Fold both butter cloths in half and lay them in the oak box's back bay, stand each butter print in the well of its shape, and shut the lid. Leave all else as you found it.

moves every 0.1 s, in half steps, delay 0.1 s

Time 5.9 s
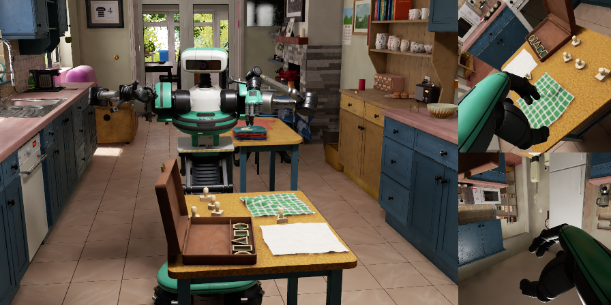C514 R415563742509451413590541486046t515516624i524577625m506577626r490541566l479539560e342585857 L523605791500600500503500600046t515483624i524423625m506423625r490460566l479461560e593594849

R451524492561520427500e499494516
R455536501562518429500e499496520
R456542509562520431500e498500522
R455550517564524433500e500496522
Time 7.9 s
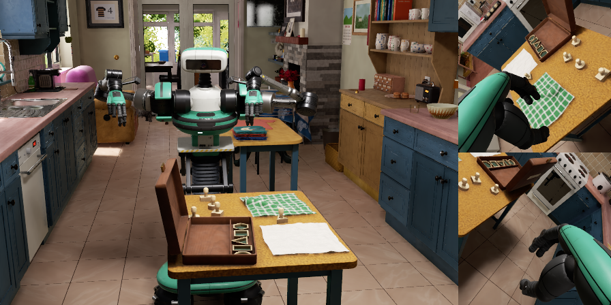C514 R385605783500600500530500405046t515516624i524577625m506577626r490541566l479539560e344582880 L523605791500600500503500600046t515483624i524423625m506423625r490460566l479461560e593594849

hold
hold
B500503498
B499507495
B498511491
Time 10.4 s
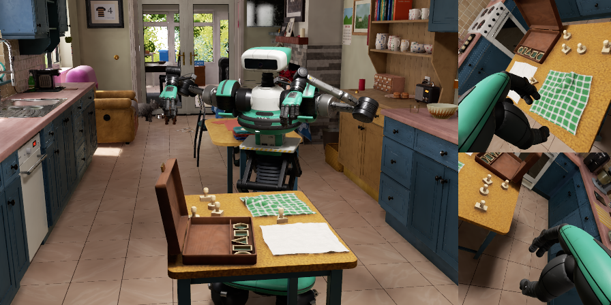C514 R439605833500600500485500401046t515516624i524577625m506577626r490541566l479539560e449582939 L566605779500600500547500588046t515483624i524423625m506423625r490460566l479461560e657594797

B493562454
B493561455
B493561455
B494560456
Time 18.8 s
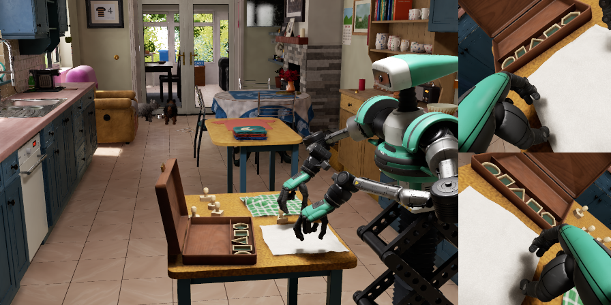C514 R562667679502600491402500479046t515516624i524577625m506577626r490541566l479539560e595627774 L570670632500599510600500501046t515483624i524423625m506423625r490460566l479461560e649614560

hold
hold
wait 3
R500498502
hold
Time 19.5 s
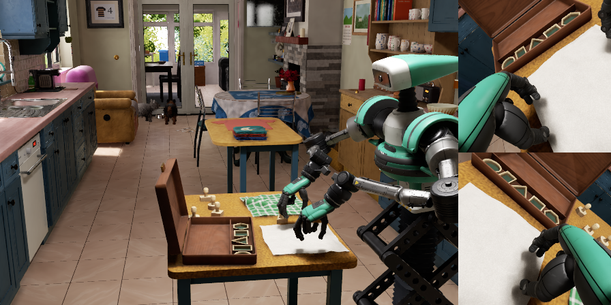C514 R562669679502600490402500479046t515516624i524577625m506577626r490541566l479539560e595628774 L570669632500599510600500501046t515483624i524423625m506423625r490460566l479461560e649614560

hold
hold
R500508500 L500506502
R500522500500498500500 L499520504
R498538500 L499536506
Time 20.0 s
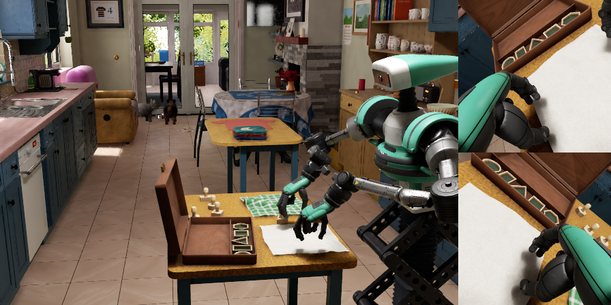C514 R562670679502600490402500479046t515516624i524577625m506577626r490541566l479539560e596628775 L570670632500599510600500501046t515483624i524423625m506423625r490460566l479461560e648615561

R494550501500498500500 L499550508
R496552499 L499552506
R498544500500498500500 L499542504500500502500
R500530500 L500528502
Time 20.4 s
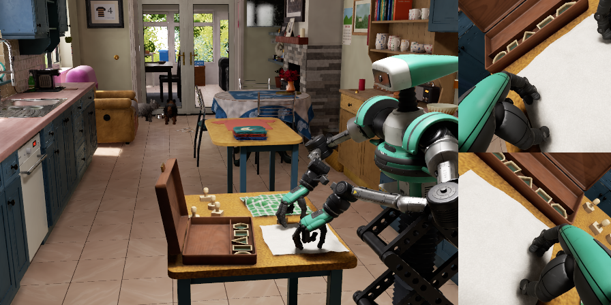C514 R561680679502600491402500478046t515516624i524577625m506577625r490541566l479539560e598631775 L570680634500599510600500501045t515484624i524423625m506423625r490460566l479461560e648619562

L504522501m501499501
R502516500m501502501 L502516498
R500512500 L500512498
Rt500499501 L500510498t501501501m500499501
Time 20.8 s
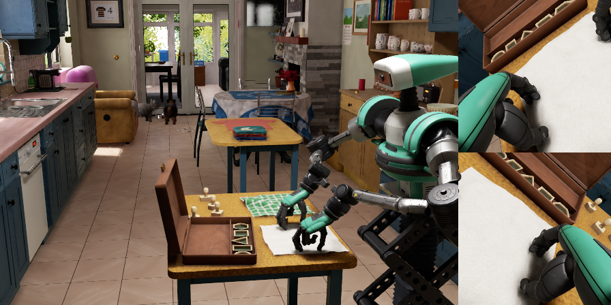C514 R561680679501600490403499477045t515517624i524577625m506577624r490541566l479539560e598632775 L570680634499599510600501501045t514483624i524423625m506423625r490460566l479461560e648619563

R502510502m500502502
Lt501501501
Lt502501501
Rm500502502
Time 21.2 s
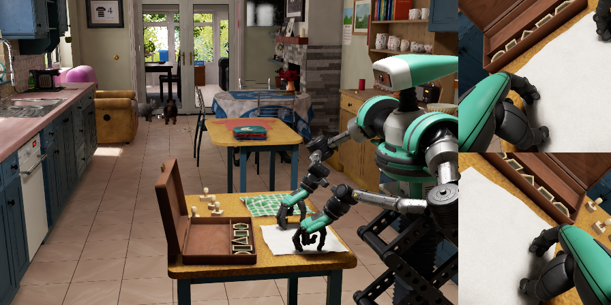C514 R561680679501600490403499477045t515517625i524577625m506577625r490541566l479539560e598632775 L570680634499599510600501501045t515483625i524423625m507423625r490460566l479461560e648619562

Rt500505500i500495500m500496501 Lt501495500i500505500m500504501
R500510500 L500508498
R500508500i500495500m500495500 Li500505500m500505500
Rt500505500i500495500m500495500 Lt500495500i500505500m500505500
R502508502t499505500i500495500m500495500 L502506498t500495500i500505500m500505500
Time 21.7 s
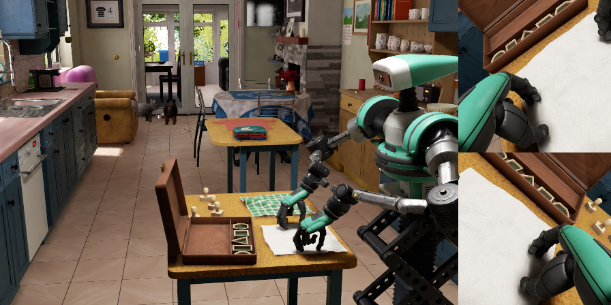C514 R561680679502600490403499477037t516520625i524572625m507572625r490541566l479539560e598632775 L570680634499599510600501501037t515480625i523428625m507427625r490460566l479461560e648619562

R502506502t499505500i500495500 Li500505500m500505500
Rt499506500i500495500m500496501 Lt500495500i500505500m500505500
Rt499506500i500495500m500496501 Lt500495500i500505500m500505500
Rt500506499i500495500m500496500 Lt500494500i500505500m500505500
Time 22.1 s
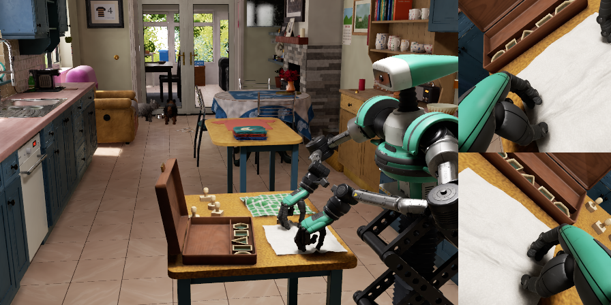C514 R562680679502600490403500477026t515525625i524565625m507567625r490541566l479539560e598632775 L570680634499599510600501501027t515476625i524435626m507433625r490460566l479461560e648619562

Rt500507499i500495500m500495500 Lt500494500i500506500m500505500
Ri500495500 Lt500494500i500506500m500505500
R500508500i500495500m500496501 Lt500494500i500506500m499505500
Rt499503500i500494500m500496501 Lt500494499i500506499m499505500
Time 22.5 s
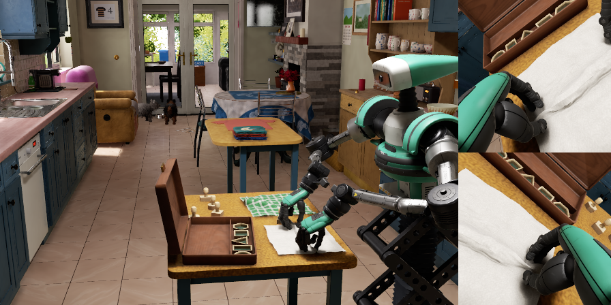C514 R561680679502600490403500477014t516531624i524559626m507561624r490541566l479539560e598632775 L570680634499599510600500501015t515470625i524442626m507439625r490460566l479461560e648619562

Rt500503500i500494500m500496501 L498508498t500494499i500506499m500505500
Rt500504501i500494500m500496501 Lt500494500i500505500m500505500
Rt500504500i500494499m500496500 L500506498t500497500i500504500m500504500
Rt500506500i500494499m500496501 Lt499500499i500505499m500505500
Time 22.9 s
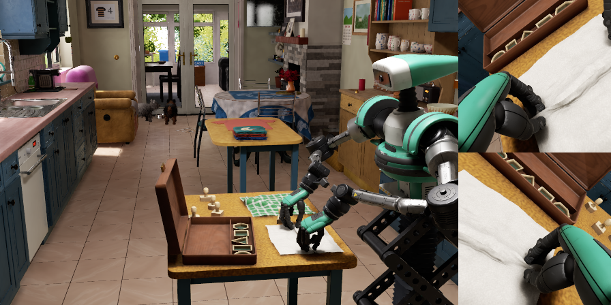C514 R561680679502600490403499477006t515533625i524552626m507556625r490541566l479539560e598632775 L570680634499599510600501501006t516467625i524447626m507444625r490460566l479461560e648619562

R500508502t500507499m500495500 Lt499497499m500501500
Rt500503499i499496499m499495500 Lt500490498i499503499m500503499r500500499l500500499
Rt500507498m499498499r500500499 L502508498t501483496i498504498m499504497r500500497l501500497
Rt501513496i498494498m499496498r500500498l500500498 Lt501480494i497506497m499506496
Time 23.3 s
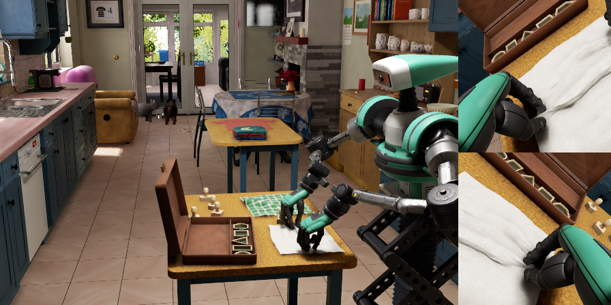C514 R561680678502600490403499477002t515534625i525550626m507553625r490541566l479539560e598632775 L570680634499599510600501501005t516468625i524450625m507445625r490460566l478461560e648619562

R501506504t502519494i497492497m499494497r500500497l501500497 Li498507497m499506497r500500497l501499497
Rt502518494r500500497 Lr500500497l501500497
R498506502r500500497l501501497 Lr500500497l501500498
Rr500500497 Lm500503499r500500497l500500498
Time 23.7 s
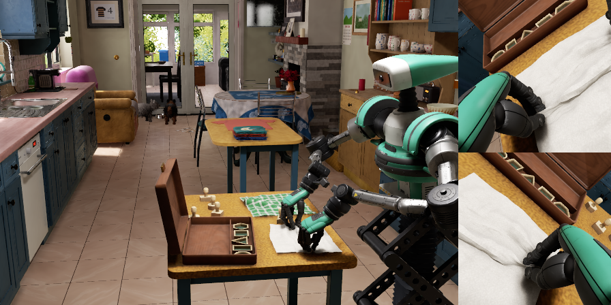C514 R562680679502600490403500477000t515537625i525549625m506552625r490540564l479539557e598632775 L570680634499599510600501501000t516463624i524448626m506448623r490460562l479460556e648619562

Rr500500497l500500498 Lr500500497l500500498
Rr500500497l500500498 Ll500500498
R500496502l500500498 L500498500r500499498l500499498
R500482502r500501497l500501498 L500484500r500499498
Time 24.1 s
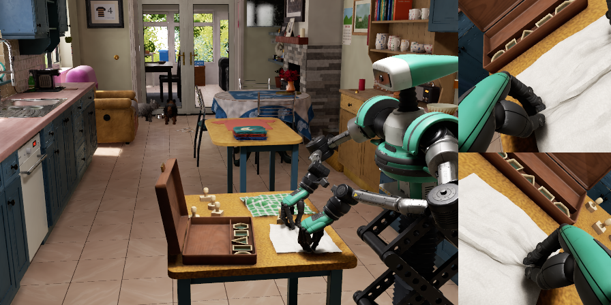C514 R562680679502600490403500477000t515537624i525549625m505551625r491540560l479540554e598632775 L570680634499599510600500501000t516463624i525448626m506449624r490460559l479461553e648619562

R498462502l500501498 L498462500l500499499
R500446500 L500446500r500499499l500499499
R502444500r499501498l500501499 L500444500m500504498
R500452500l500501499 L500452500r499499499l500499499
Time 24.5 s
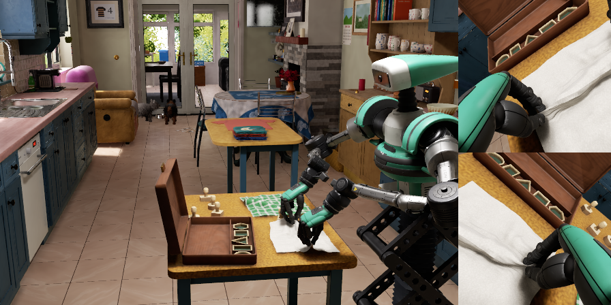C514 R561672679502600490403500477000t515539624i525549625m505552625r491541557l479541552e596629775 L570672634499599510600501501000t516463624i524449625m506448624r490459557l478459551e648616561

R500468500r499501499 L500468500r499499499
Rr500501499 Lr499499499
Lr500498499
R500500500
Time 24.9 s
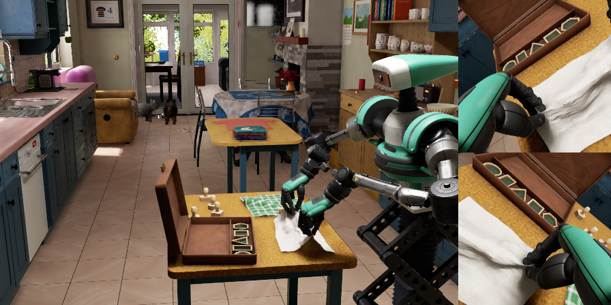C514 R561667679502600491403500477000t515539624i525549625m505552625r490543556l478542551e595628775 L570667634499599510600500501000t516463624i524449625m506448624r490457556l478458551e648615561

hold
R500490500 L500490500
R502474500 L498474500
R504448501498502500500e486480498 L496446499500498500500
R506420501498504500500e477470492 L496418499
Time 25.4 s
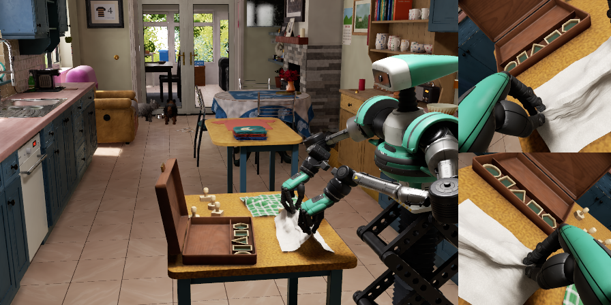C514 R562663679502600490403500478000t515539624i525549625m505552625r490543556l478542551e594626774 L570663634500599510600500501000t516463624i524449625m506448624r490457556l478458551e647613561

R506400501500504500500e472466485 L494400499
R506392499500504500500e471464479 L492394499500498498500
R487406496500506498500 L472408495500500498500
R455432489500506498500 L441432488
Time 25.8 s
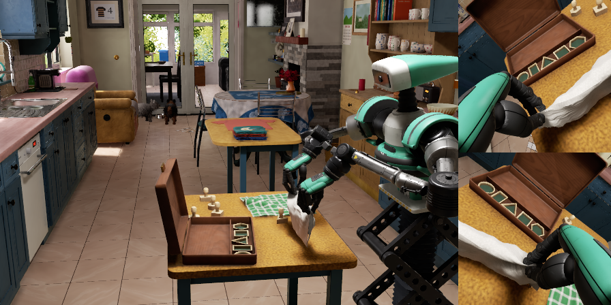C514 R562642679502599489402500481000t515539624i525549625m505552625r490543556l478542551e588619771 L568642633500599510600500503000t516463624i524449625m506448624r490457555l478458551e642608561

R426464482500506498500 L412464479500504500500
R407490477500508500500 L395490475500508500500e447506526
R401504476500508500500 L389504474500508500500e447504528
R402508478500508502500 L391508474500506500500
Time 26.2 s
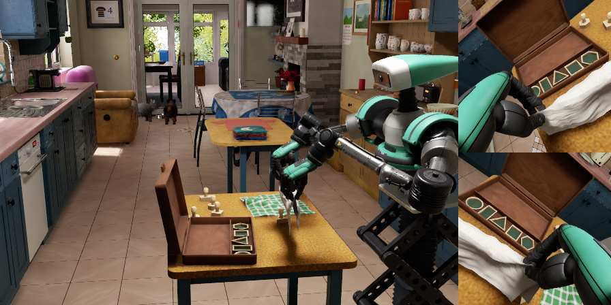C514 R546636675503599490401501486000t515539624i525549625m505552625r490543556l478542551e583616762 L549636629501599510600499498000t516463624i524449625m506448624r490457556l478458551e631609566

R418508482500506502500 L408508479500506502500
R441506486500504502500 L434508485
R465504492 L463506490
L487502496500500502500
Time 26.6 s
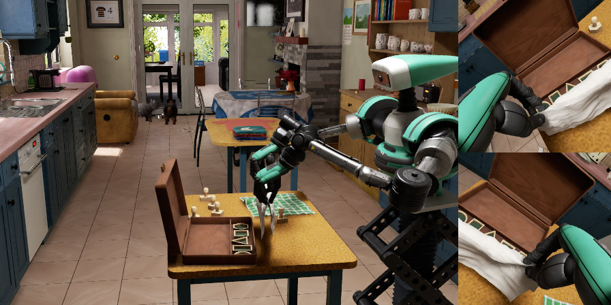C514 R531637671502599490401501490000t515539624i525549625m505552625r490543556l478542551e581615756 L532637626502599510600499495000t516463624i524449625m506448624r490457556l478458551e623610571

hold
L500498500500500502500
R500500500500502502500
hold
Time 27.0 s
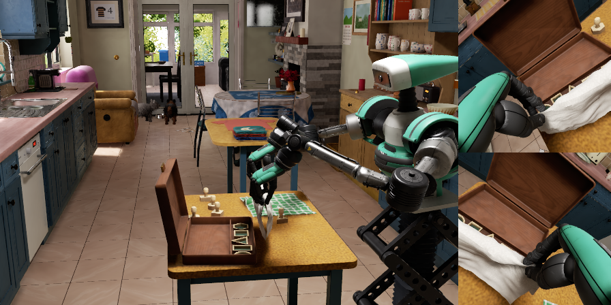C514 R530637671501599490400500490000t515539624i525549625m505552625r490543556l478542551e581615756 L531637625501599510600500495000t516463624i524449625m506448624r490457556l478458551e623610571

hold
L502500500
hold
R502498500 L500498500
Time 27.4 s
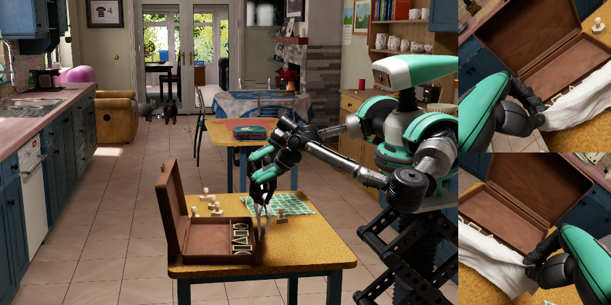C514 R530637671501599490400500491000t515539624i525549625m505552625r490543556l478542551e581615756 L531637625501599510600500495000t516463624i524449625m506448624r490457556l478458551e623610571

Re495500503 Le496502497
R500496500e491506503 L500496500e494508497
Re490514498 Le492518497
Re488518498 Le490520496
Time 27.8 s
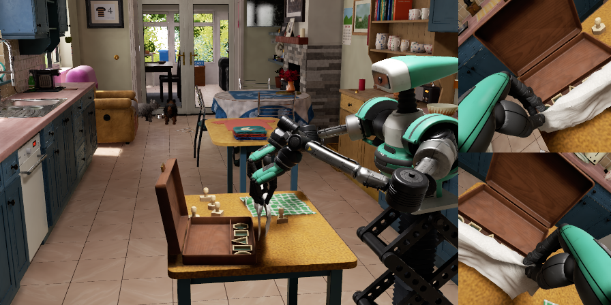C514 R530637671501599490400500491000t515539624i525549625m505552625r490543556l478542551e580615756 L531637625501599510600500495000t516463624i524449625m506448624r490457556l478458551e623611571

Re484524497 Le488524496
R502496500e483528495 Le485528495
Re481528493 L502496500e483530495
Re479528492 Le482532497
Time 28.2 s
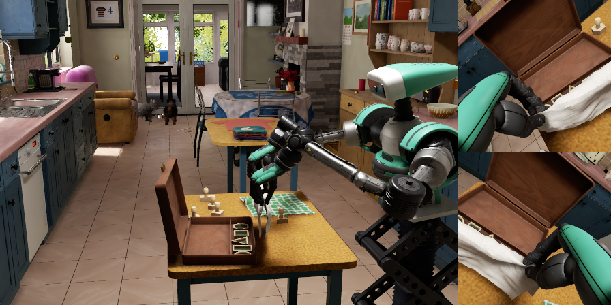C514 R530637671501599490400500491000t515539624i525549625m505552625r490543556l478542551e577620755 L531637625501599510600500495000t516463624i524449625m506448624r490457556l478458551e620616570

Re479530491 Le480534497
Re477530490 Le478532498
R502498500e477530490 Le478534498
R502498500e477530490 Le476534498
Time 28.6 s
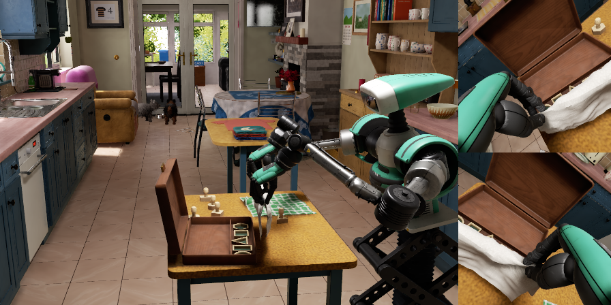C514 R530637671501599490400500491000t515539624i525549625m505552625r490543556l478542551e571628753 L531637625501599510600500495000t516463624i524449625m506448624r490457556l478458551e615625569

Re478528488 L500498500e476532500
Re480526489 Le478530500
R500500500e484522489 L500498500e480526501
Re485520491 Le484520501
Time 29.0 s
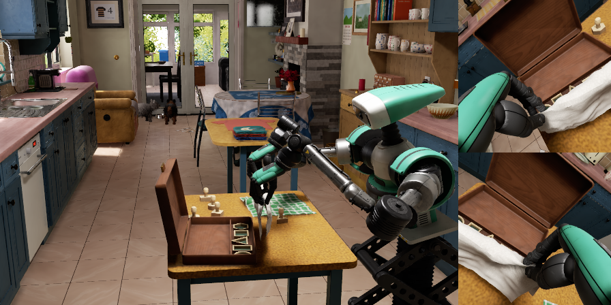C514 R530637671501599490400500491000t515539624i525549625m505552625r490543556l478542551e567634751 L531637625500600510600500495000t516463624i524449625m506448624r490457555l478458551e610631569

R502502500500498498500e489516494 L502502500e488516500
Re492510497 Le492512501
hold
L500500500
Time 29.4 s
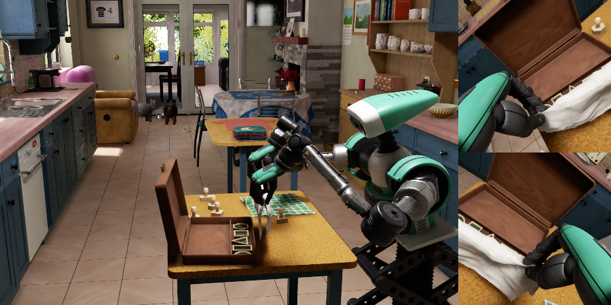C514 R530637671502599490400501490000t515539624i525549625m505552625r490543556l478542551e565636749 L531637625501600510600500495000t516463624i524449625m506448624r490457556l478458551e608634569

hold
hold
hold
hold
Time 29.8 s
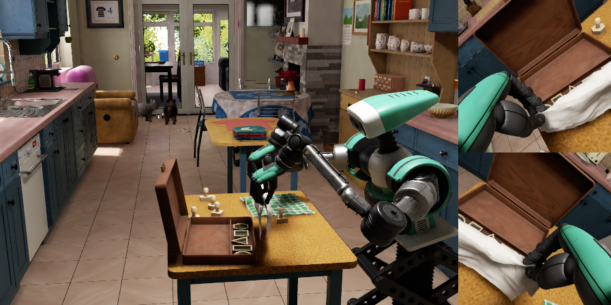C514 R530637671502599490400501490000t515539624i525549625m505552625r490543556l478542551e565636749 L531637625501600510600500495000t516463624i524449625m506448624r490457556l478458551e609634569

hold
R500500500
hold
R496502499500500502500 L496502501
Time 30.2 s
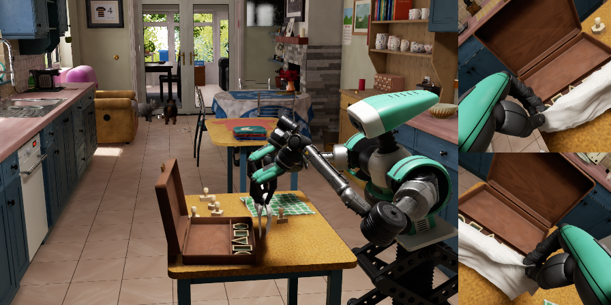C514 R530637671502599490400501490000t515539624i525549625m505552625r490543556l478542551e565636749 L531637625501600510600500495000t516463624i524449625m506448624r490457556l478458551e609634569

R484508499e500492512 L484508499500500502500
R465518500499502506500e501488518 L465518500499500504500
R441528500499502508500e504500515 L441530500501500508500
R425536500498500510500e503512507 L425538500500502510500
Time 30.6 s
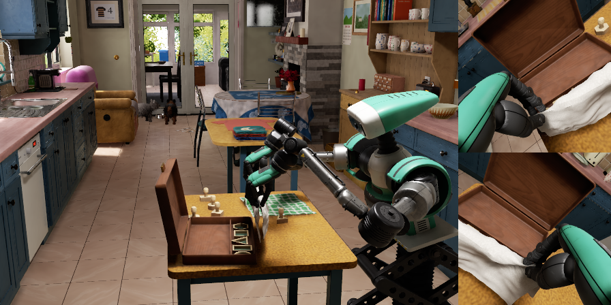C514 R523641671498599490400497491000t515539624i525549625m505552625r490543556l478542551e566635752 L524641625498599510600503495000t516463624i524449625m506448624r490457556l478458551e606636571

R419544499498500512500e503518505 L421544497500502512500
R423548500498500514500e502528500 L425550498500500512500
R431550501498500514500e505534497 L433550499502500512500
R443552501498500512500 L441552498502500512500
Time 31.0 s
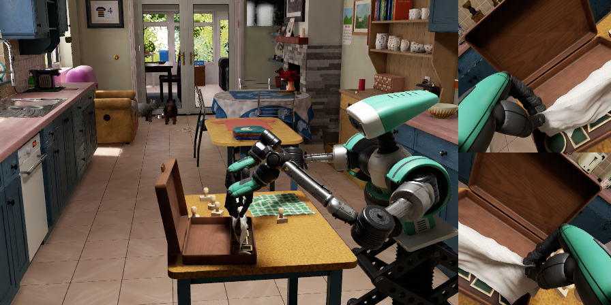C514 R506650671490599489401489491000t515539624i525549625m505552625r490543556l478542551e566640752 L508651625490599511599510494000t516463624i524449625m506448624r490457556l478458551e602640576

R451548500498500510500 L450548498500500512500
R456546499499500508500 L456546499
R458542499499502508500 L460542499501500506500
R458540499 L460538499501498508500
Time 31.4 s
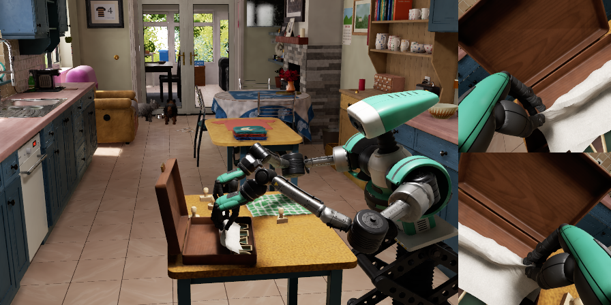C514 R497659670485598488402484491000t515539624i525549625m505552625r490543556l478542551e567643751 L498659625485598511599515494000t516463624i524449625m506448624r490457556l478458551e601643578

R460536499499500506500 L460538499
R460536499499500506500 L460536499499500506500
R460538499499500506500 L460536499501500506500
R460538499499500506500 L460538499501500506500
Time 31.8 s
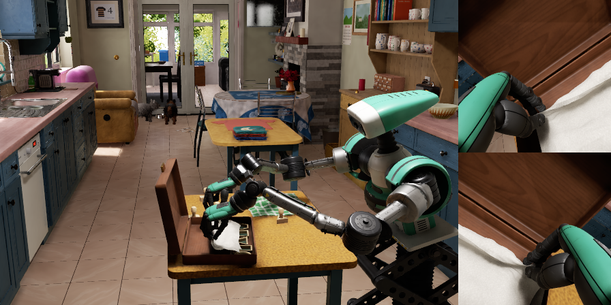C514 R487668670481597488402480491000t515539624i525549625m505552625r490543556l478542551e567647748 L488668625481597511598520494000t516463624i524449625m506448624r490457556l478458551e597647584

R459536501501500506500 L460538497499500506500
R462534500501500506500 L462536498499500506500
R467528501499500506500 L468528499501500506500
R478520500e499500494 L478520498
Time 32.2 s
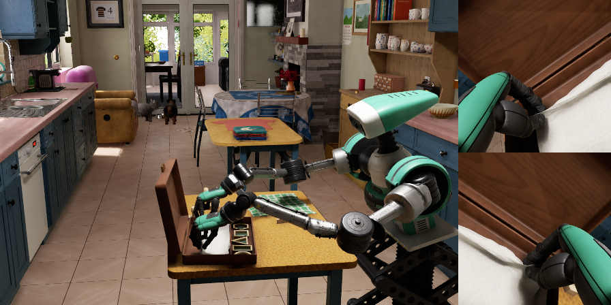C514 R479675670477597488403476491000t515539624i525549625m505552625r490543556l478542551e567649745 L480676625477597512597524494000t516463624i524449625m506448624r490457556l478458551e594649589

R490508500 L490508498
hold
L500498500
hold
hold
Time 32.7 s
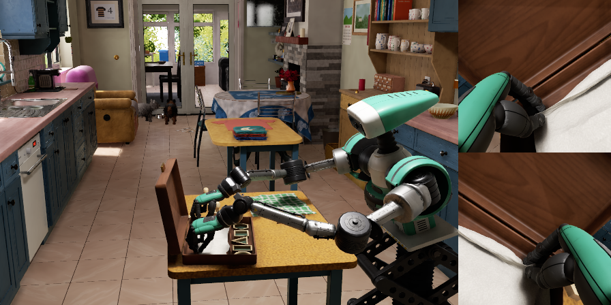C514 R478677670477596487403475491000t515539624i525549625m505552625r490543556l478542551e567648744 L479677624476596512597524494000t516463624i524449625m506448624r490457556l478458551e593649590

R502500500t501514495i497493497m500495497r500500501 Lt500486495m499503498r500500501
R504498501t501505498i499502500m501501499r500499502l501499503 Lt500494498i499499500m500497500r500502504l500500502
R508492501t500494500i501511501m501510500r500498506 L504500501t499505499i500489501m500490501r500504505l501503504
R510482502t500489500i501518501m501514500r500498508l501498507 L506498501t499510500i500489499m500487501r500502508l500502506
R514460500t500487501i500516499m500513500r500499507l500499504 L508490499t499512500i500487499m500489501r500501506l500501504
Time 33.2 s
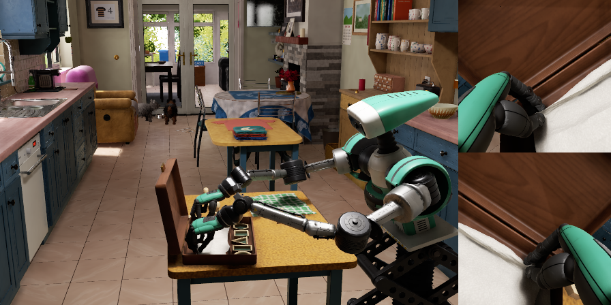C514 R479676670477596487403475491004t515537624i524554626m506558625r490541560l479541554e567648745 L479677624476596512597524494006t516464623i524443626m506441624r490460560l478460554e594649590

R518438499t500493500i499509499m500506500 L510478500t500507501r500500504l500500502
R524416502r500500502l500500502 L516456501i500496501r500500502l501500502e505482485
R529408509 L520434501e503472482
R541422531500498498500 L524412504e501466482
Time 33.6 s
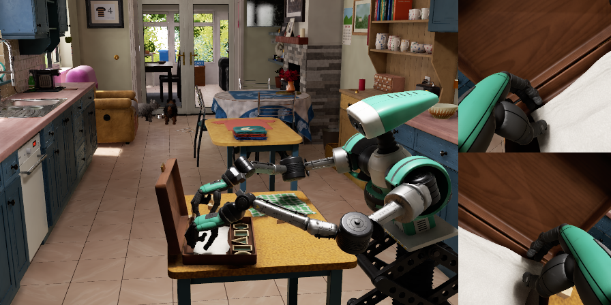C514 R483662671476596487404475491024t515527624i524567625m506567625r490540566l479539558e566643747 L481671624476596512597525494025t515473625i524433625m506433625r490460565l479461558e595646587

R551446557501498496500l500500501 L531406511l500500502
R553474582501498494500e521498582 L544426538501498496500m500501500
R556494592501496492500 L556452564499496494500
R557504597501496492500 L564478581499494494500
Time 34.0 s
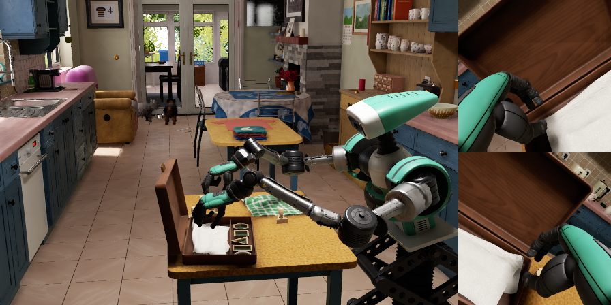C514 R493652683479597487403477490024t515527624i524567625m506567625r490540566l478539559e570642763 L489654630477597512597523495024t515473625i524434626m506433625r490460566l479461560e595641585

R557506597501496492500 L566496590499494494500
R557506597502496490500 L566504592499494492500
R557506597502496490500 L566504592499496492500
R557506597501496492500e569486586 L566504592501496492500
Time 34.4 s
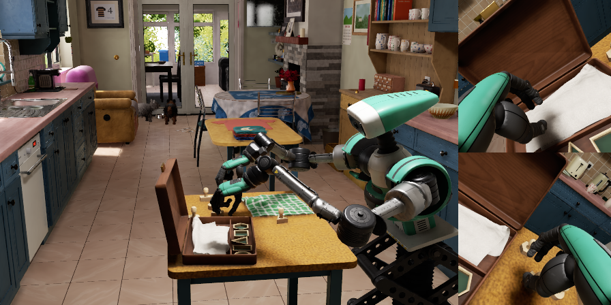C514 R505653704484598487402483487024t515527624i524567625m506567625r490540566l478539559e581643782 L503653648481598510598519500024t515473625i524434626m506434625r490460566l479460560e593642588

R557506597501496492500e575478583 L568504592501494492500e478496533
R557504597502496490500e583472576 L566504592499494492500e475492539
R557504597502496490500 L566502594499496492500
R555504596501496492500 L566502592501496492500
